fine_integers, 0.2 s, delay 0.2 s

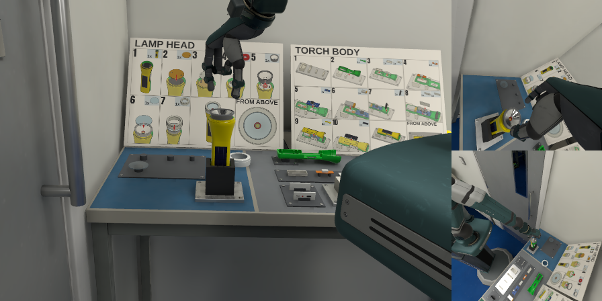R 532 112 219, 0 0 -100, 98 20 0, 36, tips 15 11 124, 15 82 125, 6 43 74. Camera -135 470 372, 82 -45 -34, -47 -88 4
53217,11204,21854,19870,24326,19,3632,1494,1116,12443,1526,8189,12537,633,4308,7390

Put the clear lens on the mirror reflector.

53220,11225,21856,19867,24348,28,5917,1493,-598,12457,1522,10004,12556,635,4309,7402
